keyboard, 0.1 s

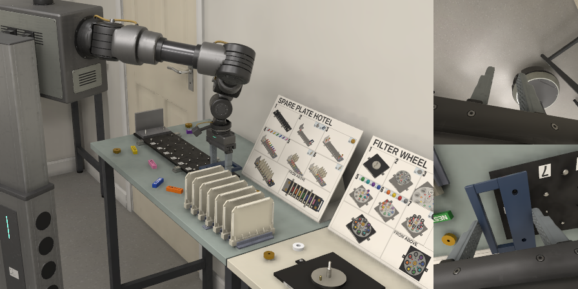R 13 882 2033, 0 100 0, -54 0 84, 78. L -806 783 2754, 0 100 0, 92 0 -38, 36. Base. Camera 947, 0 37 93, 100 0 0

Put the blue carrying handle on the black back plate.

R> x10
